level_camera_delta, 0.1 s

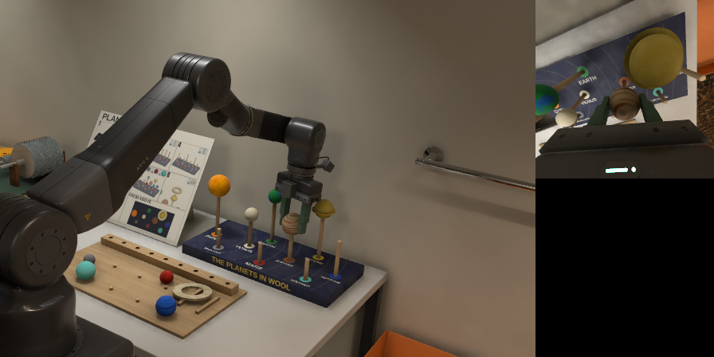R 105 607 1383, -6 100 -6, 69 0 -73, 51. Base. Camera 731, 2 34 94, 100 -7 0

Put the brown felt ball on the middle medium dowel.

R500501501500500500517 B500500500
